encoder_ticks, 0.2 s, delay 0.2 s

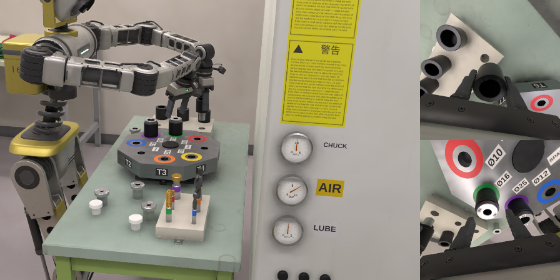R joints 81 -12 -85 61 -84 86 -73, 386 167 169, -24 17 -96, -56 -83 0, 60. L joints 85 61 -92 93 -93 84 -122, 464 338 149, 0 0 -100, 44 -90 0, 51. Torso joints 472. Base. Camera 668 -1637 767, -8 93 -36, 99 10 5
2972,1907,1080,2745,1087,3032,1219,60,3011,2742,1007,3108,988,3004,663,51,472,0,0,2048

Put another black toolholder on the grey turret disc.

2988,2102,1077,3025,1078,3044,1310,60,3041,2631,1033,3155,1001,3059,818,41,472,0,0,2048
